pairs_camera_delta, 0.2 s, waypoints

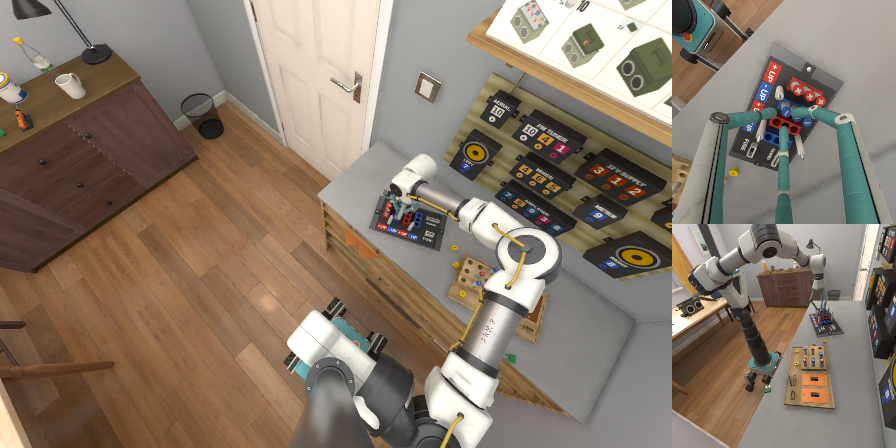R 255 -48 1054, 2 37 93, 40 -85 33, 26, tips 0 -20 200, 16 10 199, -17 10 200. Base. Camera 1045, 0 -40 -92

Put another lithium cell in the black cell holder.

position x=+34 y=+14 z=-39 rotation rx=-0.5 ry=-1.5 rz=-2.1 grip=+1 thumb thumb_x=+0 thumb_y=+0 thumb_z=+0 index index_x=+0 index_y=+0 index_z=+0 middle middle_x=+0 middle_y=+0 middle_z=+0 | base forward=+0 left=+0 turn_left=+0.0
